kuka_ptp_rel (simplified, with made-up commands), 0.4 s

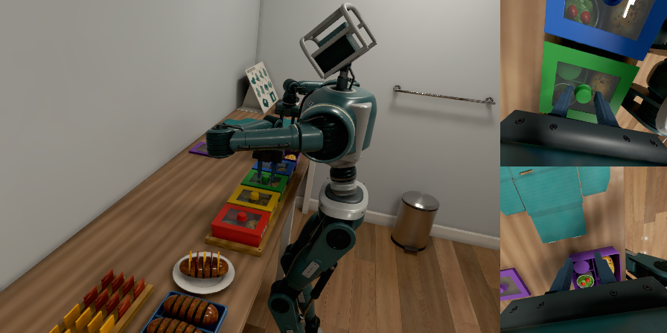R joints 101 102 -100 137 -91 92 -55, 262 -378 126, 0 1 -100, -100 -1 0, 40. L joints 84 24 -97 135 -101 88 22, 249 53 75, 1 0 -100, -100 -1 -1, 40. Torso joints 448. Base. Camera -8 1336 714, 22 -88 -42, -96 -28 8

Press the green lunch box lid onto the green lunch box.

L: PTP_REL {A1 5.98, A2 -0.26, A3 8.58, A4 0.80, A5 11.70, A6 3.85, A7 0.43}
